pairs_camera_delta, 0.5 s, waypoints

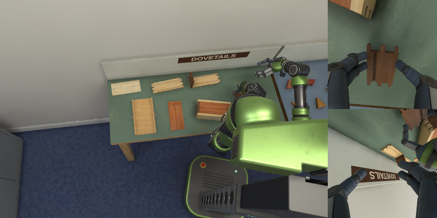R 551 -237 1425, -71 6 70, -40 78 -48, 64, tips 0 -41 146, 12 40 147, -12 39 147. L 472 -76 1511, 1 35 94, -20 -92 34, 52, tips 0 34 145, 12 -36 146, -12 -36 146. Base. Camera 2256, 3 -36 -93

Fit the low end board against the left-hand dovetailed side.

R: position x=+20 y=+50 z=-21 rotation rx=-25.4 ry=-5.4 rz=+19.4 grip=-32 thumb thumb_x=+0 thumb_y=+17 thumb_z=-1 index index_x=+0 index_y=-15 index_z=+0 middle middle_x=+0 middle_y=-15 middle_z=+0 | L: position x=+24 y=-48 z=-74 rotation rx=+9.4 ry=+24.8 rz=+4.4 grip=-14 thumb thumb_x=+0 thumb_y=-32 thumb_z=-11 index index_x=+0 index_y=+29 index_z=-8 middle middle_x=+0 middle_y=+29 middle_z=-8 | base forward=+0 left=+0 turn_left=+0.0
